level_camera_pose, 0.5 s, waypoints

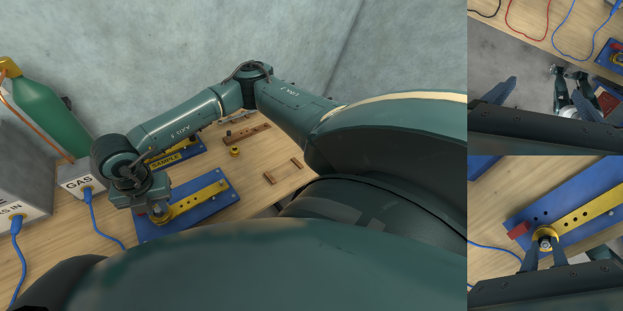R -196 439 192, 0 100 0, 97 0 24, 24. L -397 187 -118, 0 100 0, 75 0 66, 110. Base. Head -41 50. Camera 512, 0 77 64, 100 0 0
R451610298500600500597500524024 L401547221500600500575500566110 B500500500 E500500

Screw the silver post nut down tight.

R451610298499600500525500597024
